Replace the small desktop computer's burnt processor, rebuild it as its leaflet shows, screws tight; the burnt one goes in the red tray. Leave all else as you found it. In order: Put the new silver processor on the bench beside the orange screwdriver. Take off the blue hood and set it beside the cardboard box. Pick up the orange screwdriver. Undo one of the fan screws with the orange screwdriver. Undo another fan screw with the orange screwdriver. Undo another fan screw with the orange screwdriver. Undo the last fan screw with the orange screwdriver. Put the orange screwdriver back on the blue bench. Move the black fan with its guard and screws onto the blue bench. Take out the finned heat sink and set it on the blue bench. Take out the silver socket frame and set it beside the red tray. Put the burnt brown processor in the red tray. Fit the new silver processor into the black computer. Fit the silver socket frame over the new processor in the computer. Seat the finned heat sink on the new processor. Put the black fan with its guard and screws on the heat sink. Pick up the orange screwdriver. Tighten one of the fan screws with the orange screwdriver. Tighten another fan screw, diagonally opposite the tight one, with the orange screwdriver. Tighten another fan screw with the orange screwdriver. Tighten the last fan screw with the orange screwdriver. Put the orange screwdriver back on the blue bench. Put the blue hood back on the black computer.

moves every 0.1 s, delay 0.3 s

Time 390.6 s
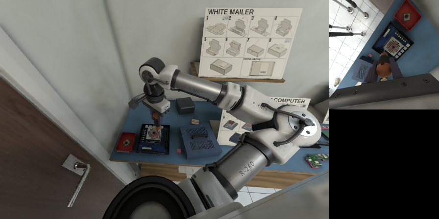C545 R492599327500600500419500559031e571556287 E484545

R500506501500486500500
R500505500
hold
hold
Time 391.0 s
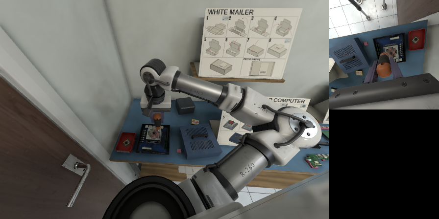C545 R492600327500600500400500500031e571557287 E484545

R500502500
R500502500500504499500
R499502500500524500500
R499502501500546500500
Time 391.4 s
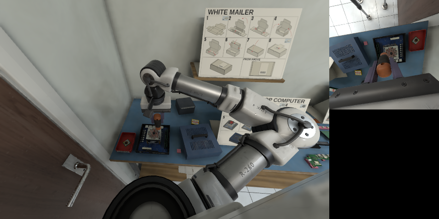C545 R492600327500600500400500499031e571558287 E484545

R499502501500558500500e496470488
R499502501500561500500e496478491
R499502501500561500500e497487495
R499502501500561500500e499498501
